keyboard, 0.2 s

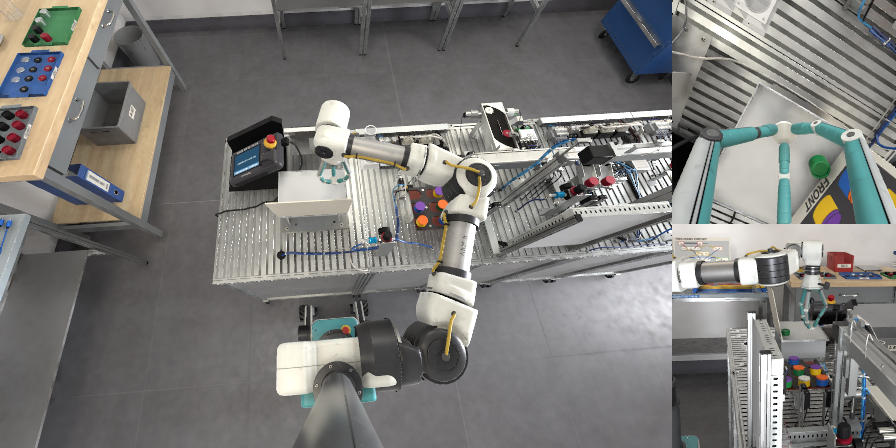R -9 842 499, 0 100 1, 7 1 -100, 21, tips 0 -16 199, 15 9 199, -15 9 199. Camera 978, 0 93 36, 100 0 0

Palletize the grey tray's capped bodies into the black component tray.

> a13 s43 x15
